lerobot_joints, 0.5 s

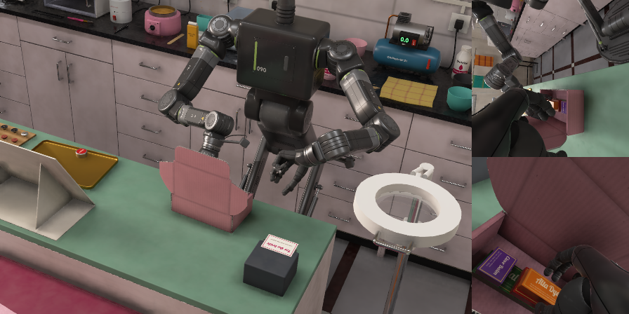R joints 49 13 -57 94 15 -90 58, 524 -22 860, 0 -1 -100, 100 -4 0, 40, tips 16 19 124, 24 74 126, 6 74 125, -10 40 66, -21 39 59. L joints 64 42 -42 72 105 -95 -120, 537 230 987, 43 -35 -83, 69 72 5, 54, tips 15 -12 124, 24 -81 125, 6 -82 125, -10 -40 66, -21 -39 60. Torso joints 306. Camera 1910 685 2005, -77 -34 -54, -43 90 5
{"right_j1.pos": 49.0, "right_j2.pos": 13.1, "right_j3.pos": -57.3, "right_j4.pos": 93.8, "right_j5.pos": 14.6, "right_j6.pos": -89.7, "right_j7.pos": 58.3, "right_grip.pos": 42, "right_thumb_x.pos": 15.6, "right_thumb_y.pos": 18.9, "right_thumb_z.pos": 124.5, "right_index_x.pos": 23.9, "right_index_y.pos": 74.4, "right_index_z.pos": 125.6, "right_middle_x.pos": 6.0, "right_middle_y.pos": 74.1, "right_middle_z.pos": 124.9, "right_ring_x.pos": -10.1, "right_ring_y.pos": 40.3, "right_ring_z.pos": 65.7, "right_little_x.pos": -21.2, "right_little_y.pos": 38.9, "right_little_z.pos": 59.5, "left_j1.pos": 63.5, "left_j2.pos": 41.6, "left_j3.pos": -42.1, "left_j4.pos": 72.2, "left_j5.pos": 105.3, "left_j6.pos": -95.1, "left_j7.pos": -119.8, "left_grip.pos": 57, "left_thumb_x.pos": 14.7, "left_thumb_y.pos": -12.2, "left_thumb_z.pos": 124.3, "left_index_x.pos": 23.6, "left_index_y.pos": -81.3, "left_index_z.pos": 125.5, "left_middle_x.pos": 6.2, "left_middle_y.pos": -81.6, "left_middle_z.pos": 125.0, "left_ring_x.pos": -9.9, "left_ring_y.pos": -39.7, "left_ring_z.pos": 65.9, "left_little_x.pos": -21.2, "left_little_y.pos": -38.8, "left_little_z.pos": 59.8, "t1.pos": 306.3}

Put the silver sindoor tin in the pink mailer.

{"right_j1.pos": 50.1, "right_j2.pos": 21.7, "right_j3.pos": -52.2, "right_j4.pos": 105.5, "right_j5.pos": 21.1, "right_j6.pos": -96.0, "right_j7.pos": 55.8, "right_grip.pos": 42, "right_thumb_x.pos": 15.5, "right_thumb_y.pos": 18.3, "right_thumb_z.pos": 124.5, "right_index_x.pos": 23.9, "right_index_y.pos": 73.8, "right_index_z.pos": 125.5, "right_middle_x.pos": 6.1, "right_middle_y.pos": 74.2, "right_middle_z.pos": 124.9, "right_ring_x.pos": -10.2, "right_ring_y.pos": 40.5, "right_ring_z.pos": 65.1, "right_little_x.pos": -21.2, "right_little_y.pos": 39.3, "right_little_z.pos": 59.2, "left_j1.pos": 63.5, "left_j2.pos": 41.6, "left_j3.pos": -42.1, "left_j4.pos": 72.3, "left_j5.pos": 105.3, "left_j6.pos": -95.1, "left_j7.pos": -119.7, "left_grip.pos": 56, "left_thumb_x.pos": 14.8, "left_thumb_y.pos": -12.4, "left_thumb_z.pos": 124.3, "left_index_x.pos": 23.6, "left_index_y.pos": -81.1, "left_index_z.pos": 125.5, "left_middle_x.pos": 6.2, "left_middle_y.pos": -81.4, "left_middle_z.pos": 124.9, "left_ring_x.pos": -10.0, "left_ring_y.pos": -39.8, "left_ring_z.pos": 65.6, "left_little_x.pos": -20.9, "left_little_y.pos": -38.4, "left_little_z.pos": 60.1, "t1.pos": 306.3}
